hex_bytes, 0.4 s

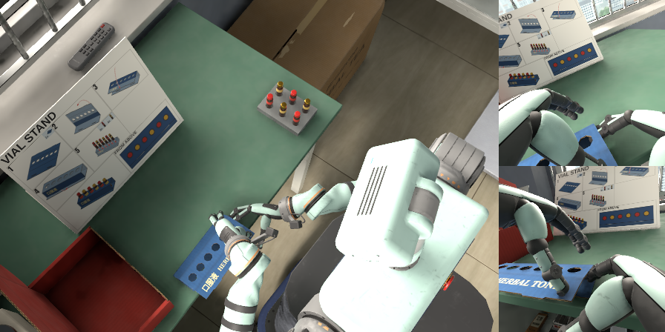R 2 1351 360, -53 56 -63, -78 -3 62, 81, tips 13 -10 103, 15 87 105, 5 91 105. L -26 1311 372, 20 90 38, 83 5 -56, 78, tips 14 6 104, 18 -84 105, 4 -84 106. Base. Camera 1367, 1 93 37, 100 -1 0

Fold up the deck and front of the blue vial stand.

7FF7FD7FC80080080000080080080080C81D7F87F87F780E7B77278C38008008002507EA7F1806800800800800800800800800800
